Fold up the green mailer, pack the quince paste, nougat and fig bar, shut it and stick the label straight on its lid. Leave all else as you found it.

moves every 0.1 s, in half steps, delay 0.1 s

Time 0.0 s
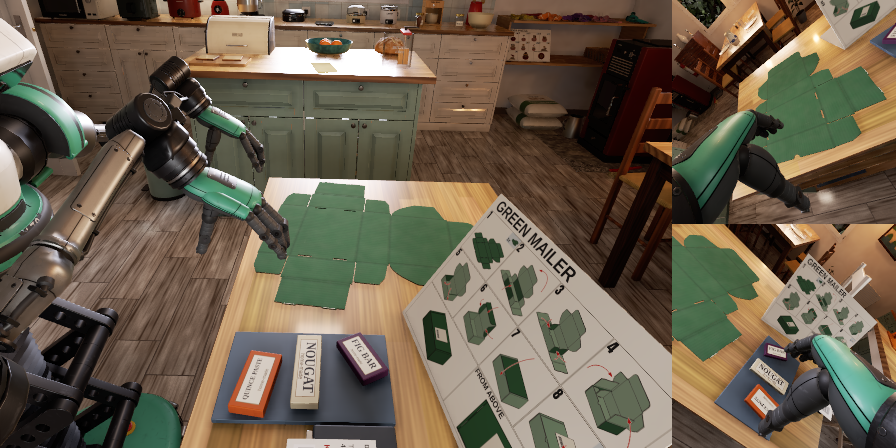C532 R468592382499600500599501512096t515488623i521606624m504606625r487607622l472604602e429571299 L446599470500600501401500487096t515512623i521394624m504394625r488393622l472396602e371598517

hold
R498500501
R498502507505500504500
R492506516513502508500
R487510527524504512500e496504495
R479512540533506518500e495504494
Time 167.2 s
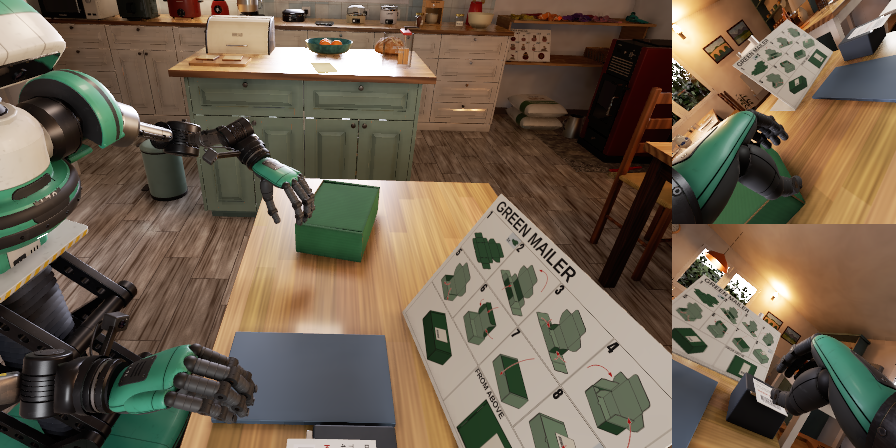C532 R476617327584555498555416497024t515528625i521566625m504566626r487567622l473569609e352577297 L479620451525595480420531551055t515488625i521418626m504418625r487417622l472415609e396609535

R528572443497494480500
R525586477500496490500
R516562498
hold
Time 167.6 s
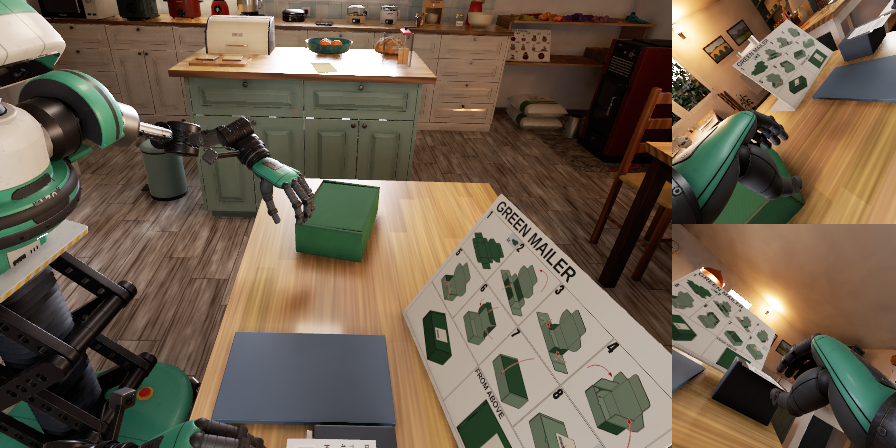C532 R481632320588547501547412500024t515527624i521566625m504567626r487567622l473569609e362582299 L479620451524595480420531551055t515488625i521418626m504418625r487417622l472415609e396609535

hold
hold
hold
R500500500
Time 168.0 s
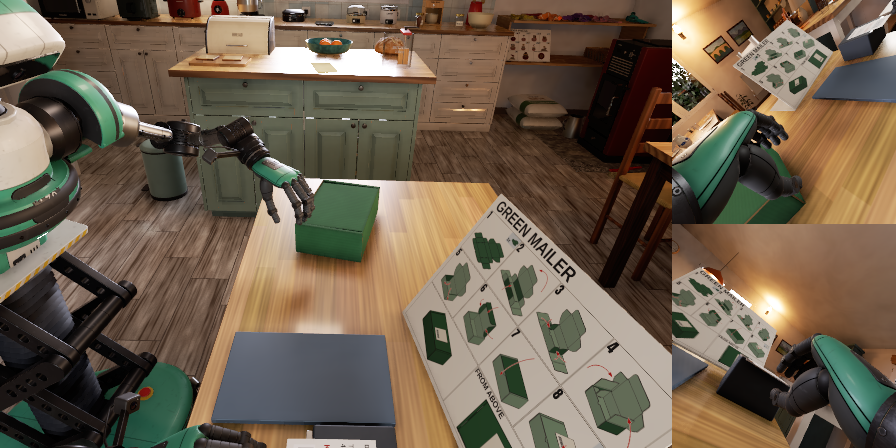C532 R481631320588547500547412500024t515527624i521566625m504567626r487567622l473569609e362582299 L479620451525595480420531551055t515488625i521418626m504418625r487417622l472415609e396609535

R500500500
R500500500
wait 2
R514500502t500502500i500499500m500499500r500497500l500497500
R528500502t501506499i500497499m500498499
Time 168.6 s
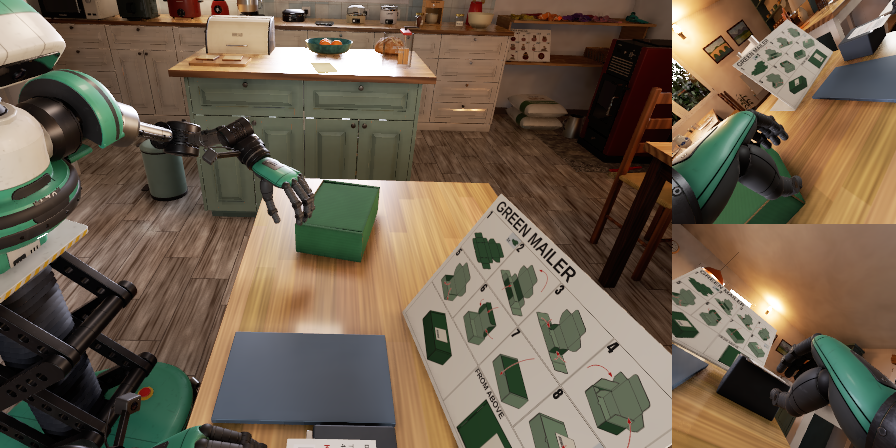C532 R481632320588547500547412500024t515527624i521566625m504567626r487567622l473569609e363582299 L479620451525595480420531551055t515488625i521418626m504418625r487417622l472415609e396609535

R536498501t500501500i500499500m500499500r500497500
R533498498t500505499i500497499m500498499r500495500l500495500
R529500499t500500501i500499500m500498500r500498500l500498500
R523500501t500503500i500496500m500495500r500495500l500495500
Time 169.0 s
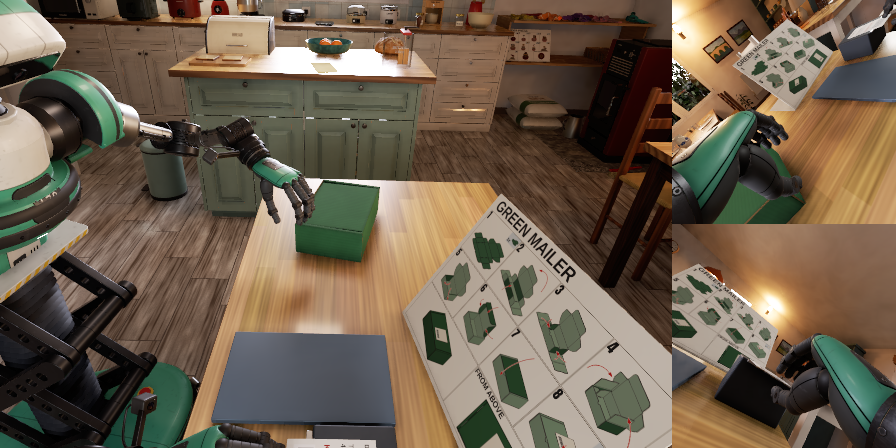C532 R488632320588547500547412500018t515531624i521563625m504565625r487562622l473564609e369583301 L479620451524595480420531551055t515488625i521418626m504418625r487417622l472415609e396609535

R513498501t500503501r500495500l500495500
R506498501t500504500i500497500m500496500r500495500
Rt500504500i500496500m500495500r500494500l500495500
Rt500505500i500496500m500495500r500494500l500495500
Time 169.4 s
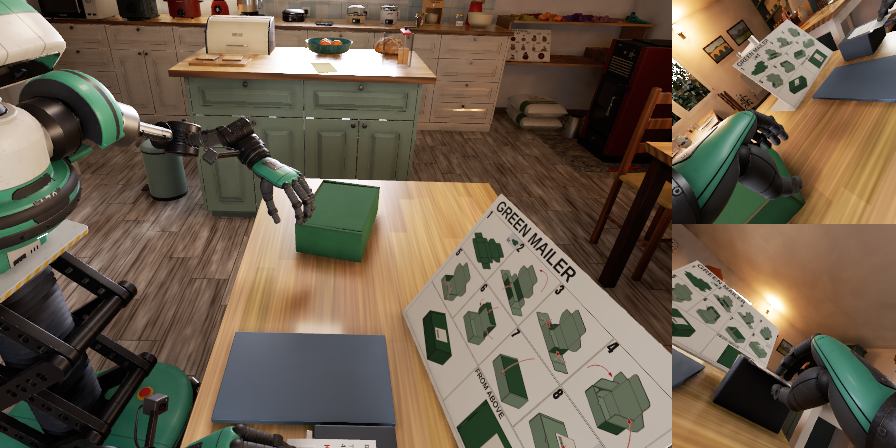C532 R491632320588547500547412500010t515535625i521560625m504560625r487557622l473559609e370584302 L479620451525595480420531551055t515488625i521418626m504418625r487417622l472415609e396609535

Rt500505500i500496500m500495500r500495500l500495500
Rt500505500i500496500m500495500r500499499l500496500
R500498500t500505500i500496500m500497500r500500499
R502486499i500495500m500500499
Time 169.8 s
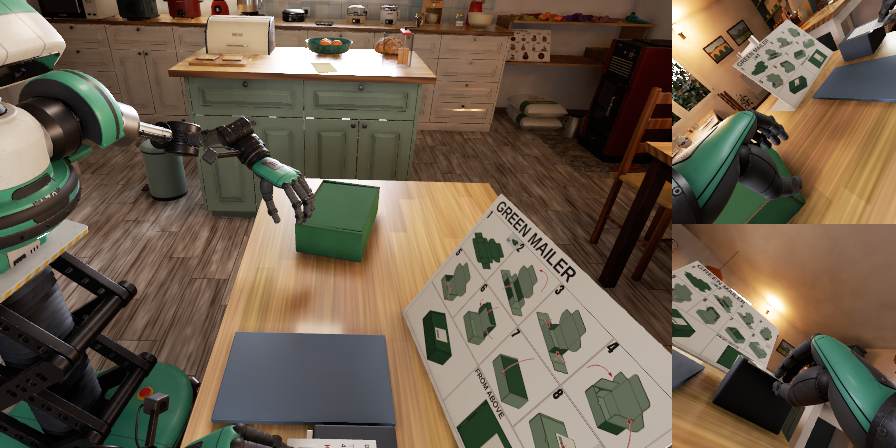C532 R491631320588547500547412500002t515538625i521556625m504555626r487554622l473553609e370584302 L479620451525595480420531551055t515488625i521418626m504418625r487417622l472415609e396609535

R506470498t500506498i500499499m500498498l500498500
R510458500t500509496i500497498m500497498r500499500l500499500
R510454500t501512495i500495497m500496499e495480496
R510450500t501510496
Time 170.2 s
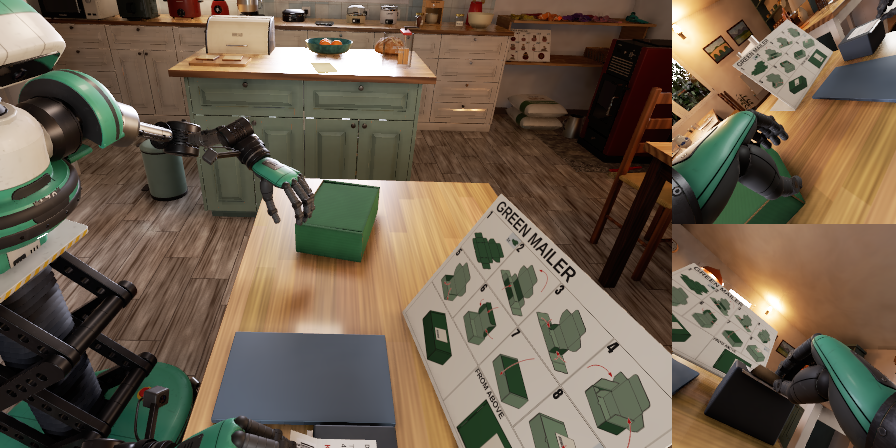C532 R492626320588547500547412500000t515542624i521555625m504554625r487553621l473552609e369581301 L479620451524595480420531551055t515488625i521418626m504418625r487417622l472415609e396609535

R510448500r500499500
R510450500i499495498
R512450499
R512450499r500499500
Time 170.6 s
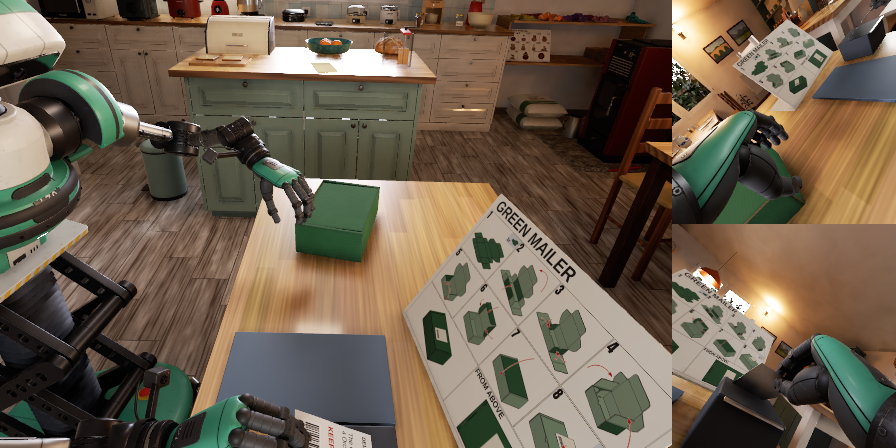C532 R494615320588547500547412500000t515543624i521554625m504554625r487552621l473552609e367578300 L479620451525595480420531551055t515488625i521418626m504418625r487417622l472415609e396609535

R510454500t501508497
R506470501
hold
hold
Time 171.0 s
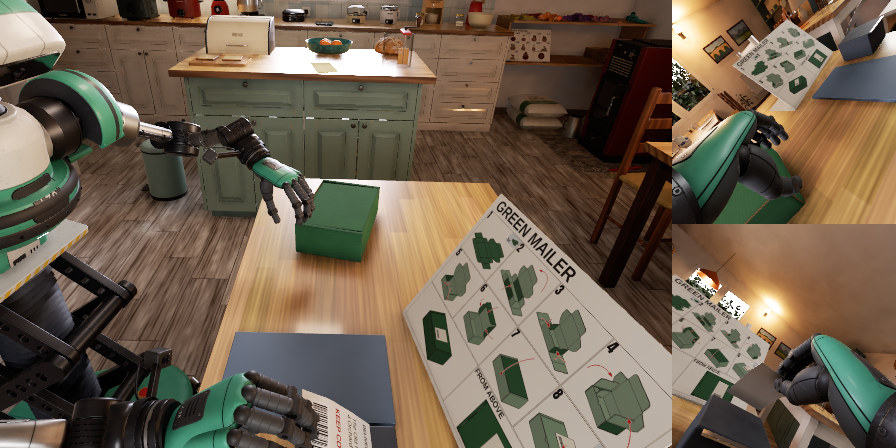C532 R496608320588547500547412500000t515543624i521554625m504554625r487551621l473552609e366577300 L479620451525595480420531551055t515488625i521418626m504418625r487417622l472415609e396609535

Rm500496498r500499500
B500502501
B501508504
B503521510
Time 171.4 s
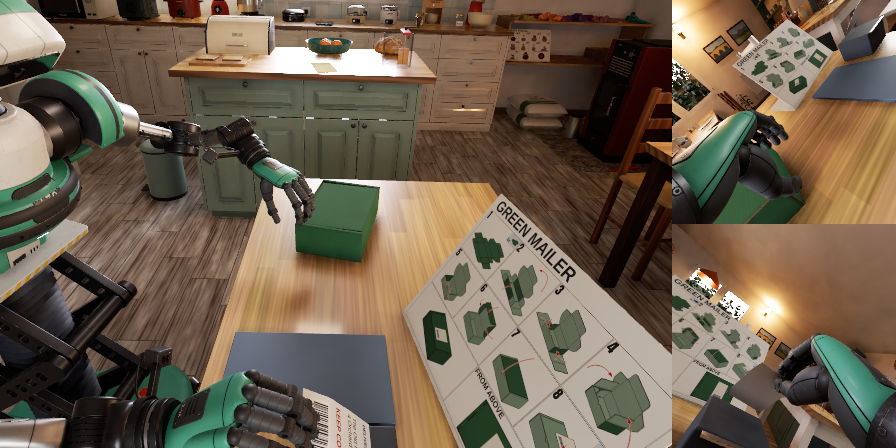C532 R496608320588547501547412500000t515543624i521554625m503553625r487551621l473552609e367577301 L479620451525595480420531551055t515488625i521418626m504418625r487417622l472415609e396609536

Rt500508497r500499500 B505536517
B506550523
B507558528
B507562530
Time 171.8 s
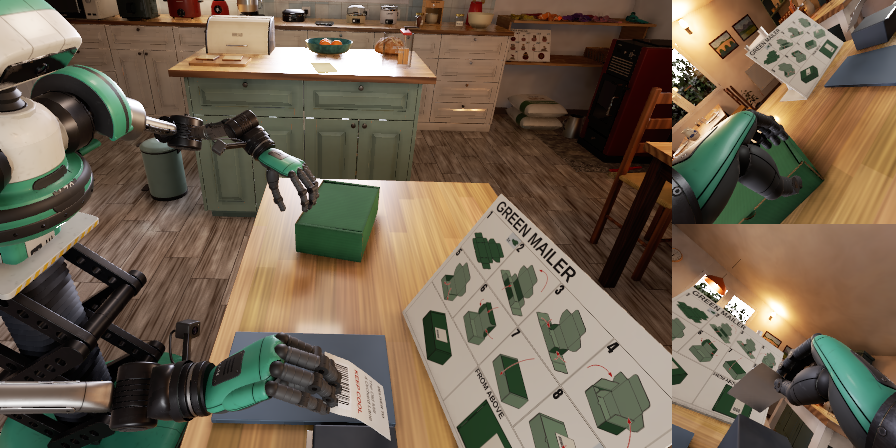C532 R506608344588547505547412502000t515542624i521554625m503553625r487550621l473552609e380577321 L482620473526595482417531546055t515488625i521418626m504418625r487417622l472415609e394609557

Rr500499500 B507561530
B506556527
B505547522
B504534516
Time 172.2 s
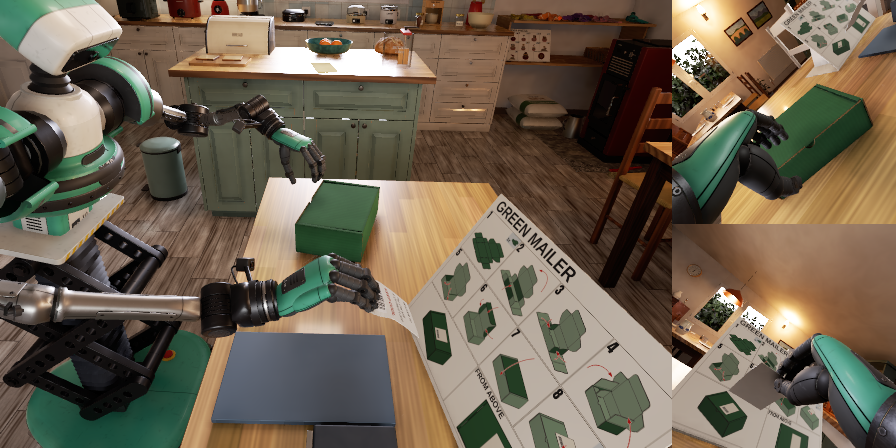C532 R519608382587547512547412506000t515542624i521554625m503553625r487549621l473552609e394577347 L484620510527595483414531539055t515488625i521418626m504418625r487417622l472415609e390609584

B503519510
hold
hold
hold
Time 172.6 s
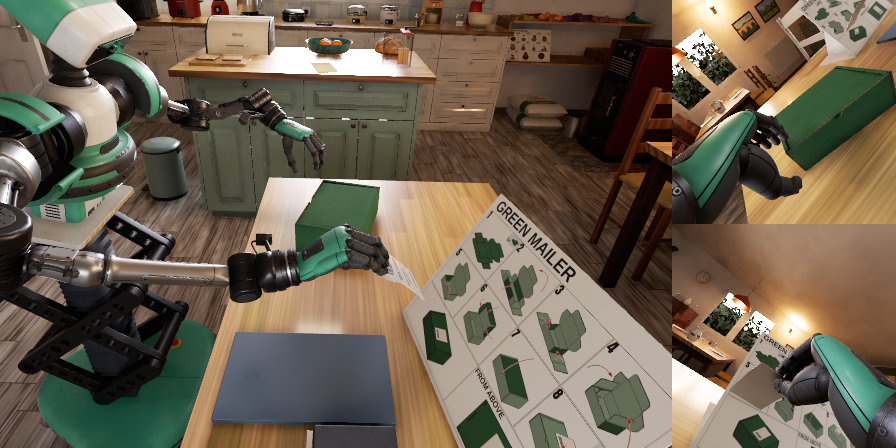C532 R522608394587547514546412507000t515542624i521554625m503553625r487549621l473552609e397577353 L484620520527595484413531537055t515488625i521418626m504418625r487417622l472415609e388609589

hold
hold
hold
Rm501496497
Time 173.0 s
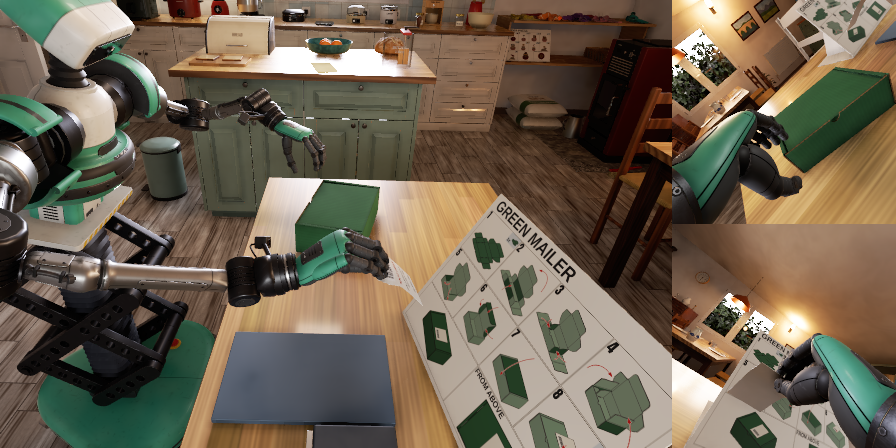C532 R522608393587547514546412507000t515542624i521554625m503553625r487549621l473552609e397577353 L484620520527595484413531537055t515488625i521418626m504418625r487417622l472415609e389609589

hold
hold
hold
R493478528500506500500 L509492536
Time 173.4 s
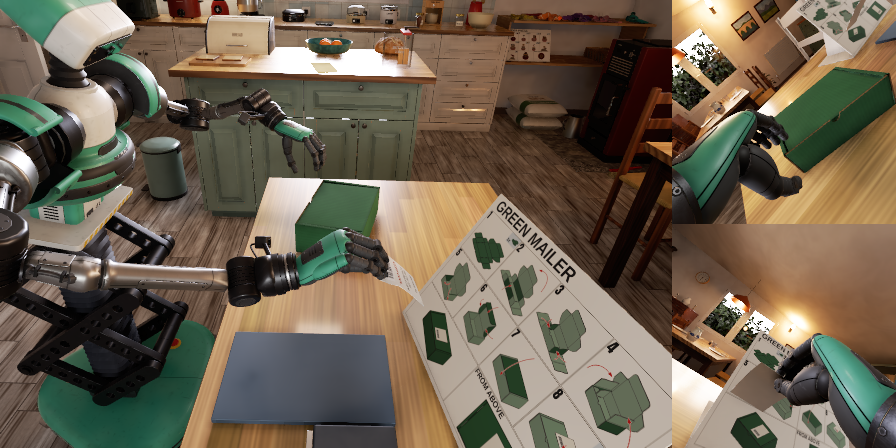C532 R522608393587547514546412507000t515542624i521554625m504553624r487549621l473552609e397577353 L484620519527595484413531537055t515488625i521418626m504418625r487417622l472415609e389609589

R486460555500510500500 L517484571
R480464584500512500500 L522480591
R476482596500512500500e533490518 L522480591
R477498601500512500500e547492527 L523480590
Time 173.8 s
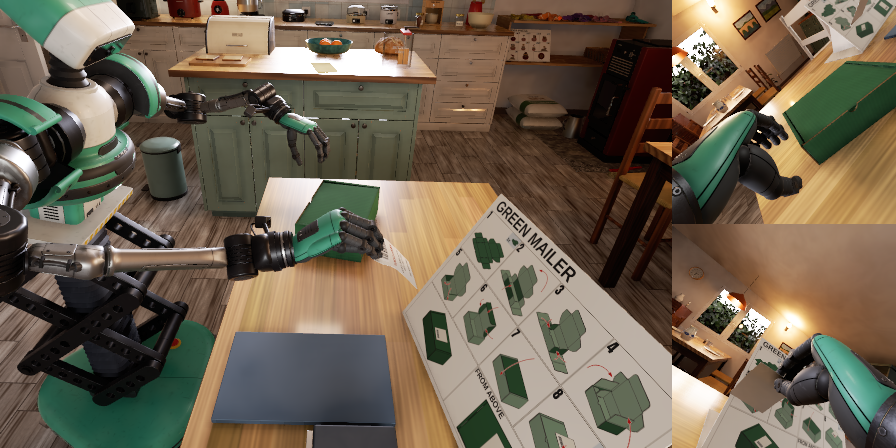C532 R519602405588547509547412504000t515543624i521554625m504553624r487549621l473552609e400575354 L487617533527595484413531537055t515488625i521418626m504418625r487417622l472415609e384602594

R477500601500512500500e551494532 L523480590
R475502602498512501500e557502540 L522482588
R475500602500514500500e564500550 L521480583
R475504602500514500500t500507498e568504559 L513488555
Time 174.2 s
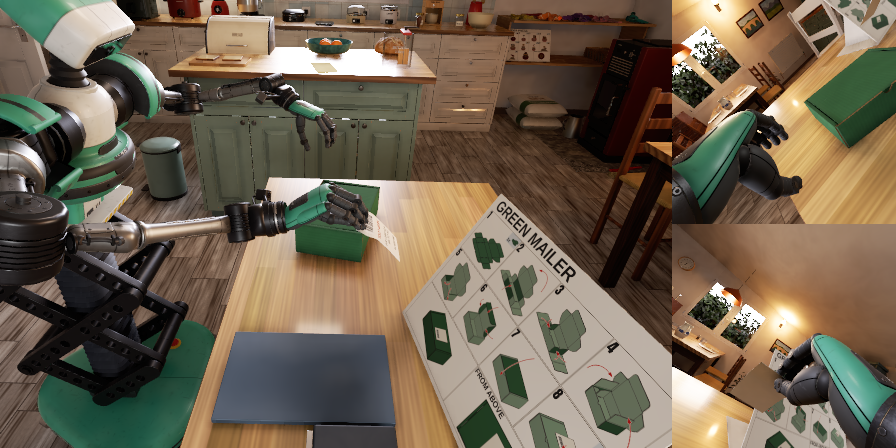C532 R514602425588547501547412500000t515543624i521554625m504553624r487549621l473552609e412574362 L492613551527595484413531538055t515488625i521418626m504418625r487417622l472415609e382597597

R477502604500512500500e567510568
R475502602500512500500e564512574
R474504600500512500500e563512583
R475506602500512500500e558516589
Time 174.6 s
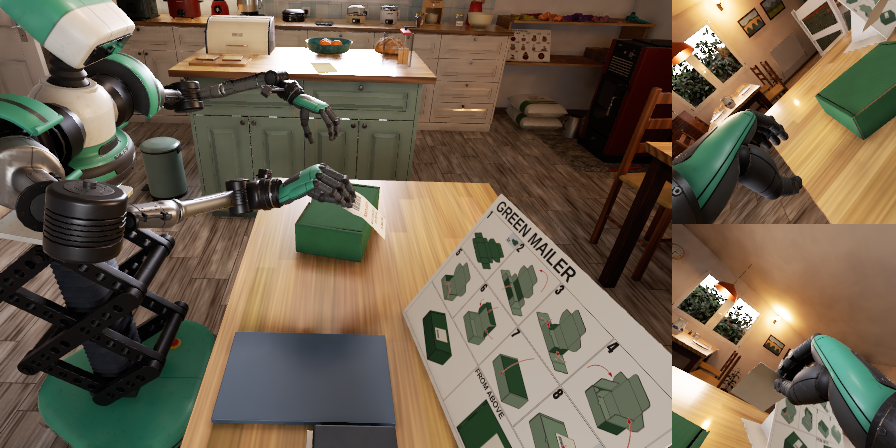C532 R508603448588547492547412495000t515542624i521554625m504553624r487549621l473552609e425577377 L493612556527595484413531538055t515488625i521418626m504418625r487417622l472415609e382596597

R477506604500512500500e551520597
R475508602500512500500e545522606
R474510600499512498500e536524607
R477512601500512500500e528526610
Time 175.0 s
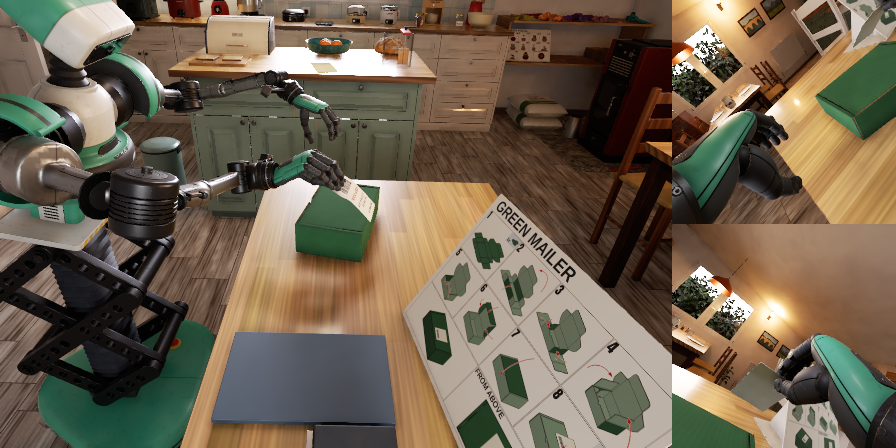C532 R504605467587547485546412492000t515542624i521554625m504553624r487549621l473552609e434581398 L493612556527595484413531537055t515488625i521418626m504418625r487417622l472415609e382596597

R478508595500512500500e518522606
R483508562
hold
hold
